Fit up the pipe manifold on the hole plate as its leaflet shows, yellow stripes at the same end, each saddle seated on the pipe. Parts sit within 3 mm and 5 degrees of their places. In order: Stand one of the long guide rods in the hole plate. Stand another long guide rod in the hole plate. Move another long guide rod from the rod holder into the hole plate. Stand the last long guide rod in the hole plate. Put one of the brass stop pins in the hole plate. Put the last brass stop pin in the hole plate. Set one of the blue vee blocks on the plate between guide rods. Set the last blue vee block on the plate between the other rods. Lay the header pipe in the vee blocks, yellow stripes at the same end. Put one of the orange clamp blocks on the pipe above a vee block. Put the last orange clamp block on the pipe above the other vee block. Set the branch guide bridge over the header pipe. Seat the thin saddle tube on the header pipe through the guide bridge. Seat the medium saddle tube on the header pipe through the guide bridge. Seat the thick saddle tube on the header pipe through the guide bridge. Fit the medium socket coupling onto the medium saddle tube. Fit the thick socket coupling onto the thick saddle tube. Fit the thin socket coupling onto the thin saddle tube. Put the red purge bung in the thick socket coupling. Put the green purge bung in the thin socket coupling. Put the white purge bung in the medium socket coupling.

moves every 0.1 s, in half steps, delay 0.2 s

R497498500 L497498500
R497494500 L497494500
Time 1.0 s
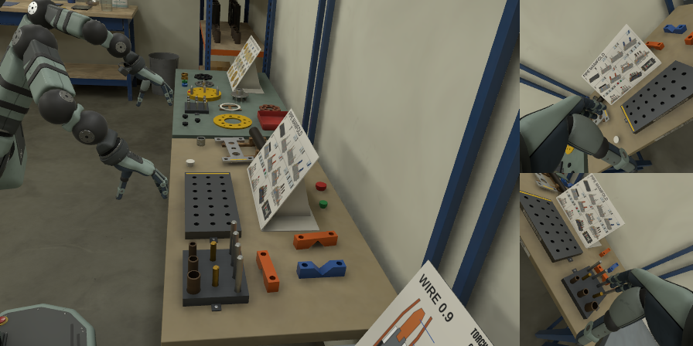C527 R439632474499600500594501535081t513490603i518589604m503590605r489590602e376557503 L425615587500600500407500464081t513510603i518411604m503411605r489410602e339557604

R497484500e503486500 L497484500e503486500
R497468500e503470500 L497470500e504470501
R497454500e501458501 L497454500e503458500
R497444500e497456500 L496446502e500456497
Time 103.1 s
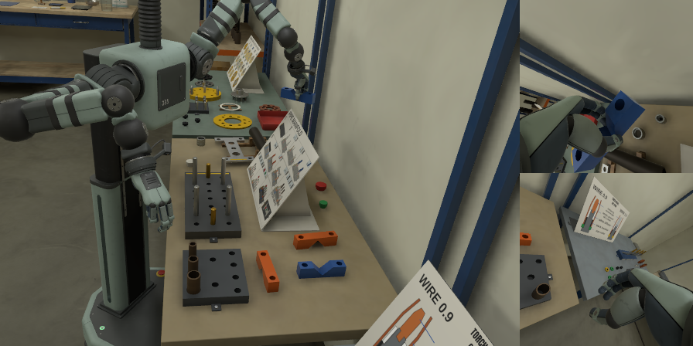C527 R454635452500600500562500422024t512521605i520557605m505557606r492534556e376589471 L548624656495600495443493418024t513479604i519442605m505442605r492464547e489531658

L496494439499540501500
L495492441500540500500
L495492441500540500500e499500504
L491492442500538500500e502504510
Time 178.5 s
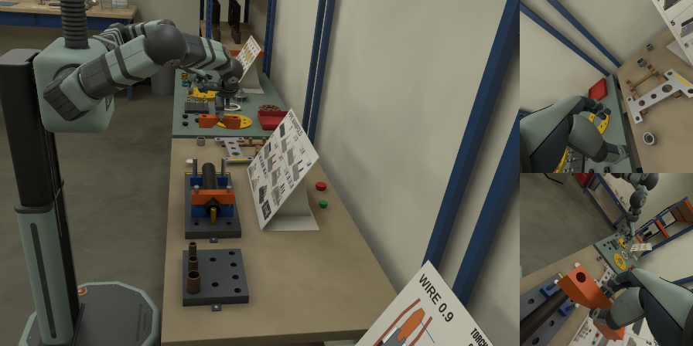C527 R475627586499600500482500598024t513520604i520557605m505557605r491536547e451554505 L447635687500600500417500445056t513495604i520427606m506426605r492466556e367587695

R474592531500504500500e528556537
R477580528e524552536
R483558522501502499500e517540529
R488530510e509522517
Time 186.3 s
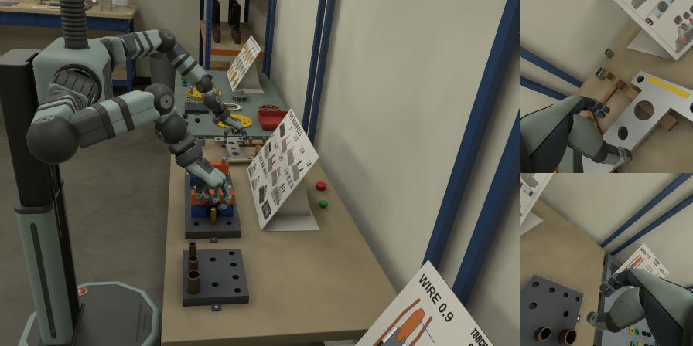C527 R480635476500600500596500472037t513514604i520564606m506564606r491534556e406587444 L487685681500600500403500477065t513500604i520422606m506422605r492466556e413586682

L496528502
L496532502499498499500
L499526501t500495500i500502500m500503500
L497516500t500494500i500504500m500505500
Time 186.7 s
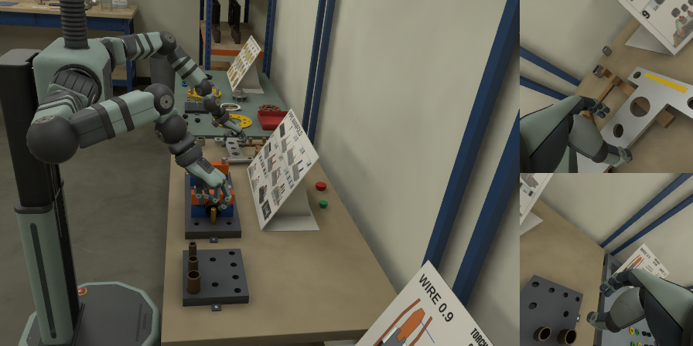C527 R480635476500600500596500472037t513514604i520564606m506564606r491534556e406587444 L487690681500600500403500477065t513500604i520422606m506422605r492466556e415590681

Lt500494500
L497502500t500494500i500504500m500505500
Lt500495500i500504500m500505500
Lt500500501i500504500m500505500
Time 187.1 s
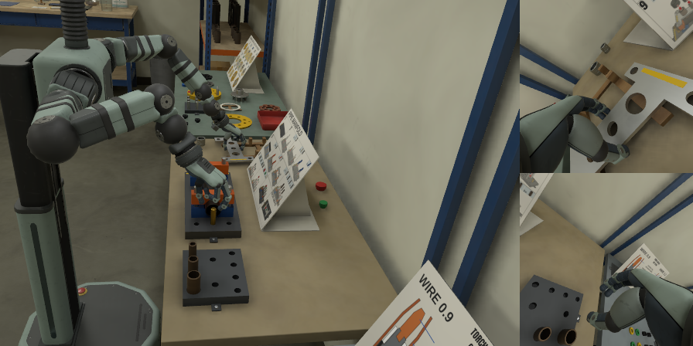C527 R480635476500600500596500472037t513514604i520564606m506564606r491534556e406587444 L487693681501600500403501476055t513494604i520426606m506427605r492466556e416591681

Lt500501500i500504500m499500500
Lt500492500i500501500m500502500
Lt501480498i499506500m500507499r500500498
Lt502470495i499511499m500513497
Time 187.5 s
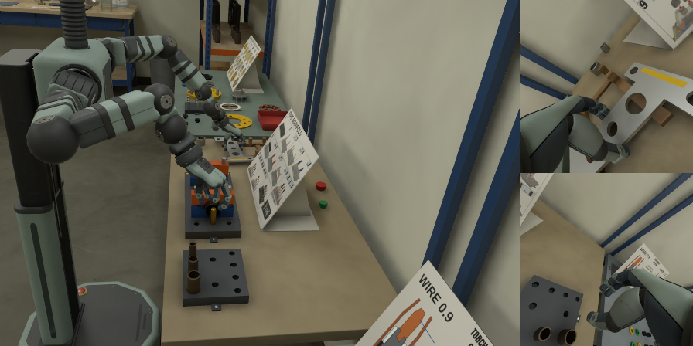C527 R480635476500600500596500472037t513514604i520564606m506564606r491534556e406587444 L487693681501600500403500476052t512493605i520429606m505429606r492466556e416591681

Lt502470494i499513499m500514497r500500497
L500490500t502470493i499515498m499516496
L500476500r500500498
L495458493501508499500r500500498
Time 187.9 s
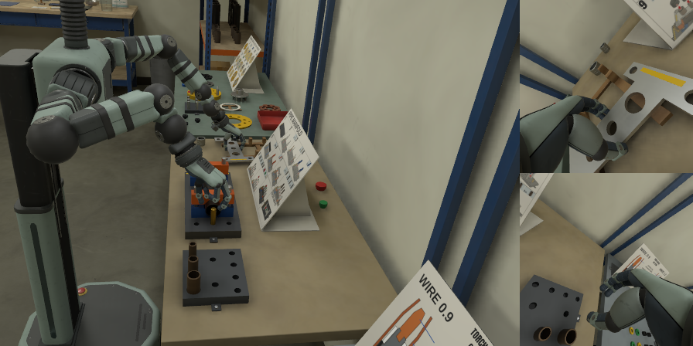C527 R480635476500600500596500472037t513514604i520564606m506564606r491534556e406587444 L487693681500600500403500476049t513491605i520429606m505429605r492466553e416591681

L488446478501520499500r500500498
L484444464500530500500
L484452455500536500500r500500498
L484464453500538500500e485480508
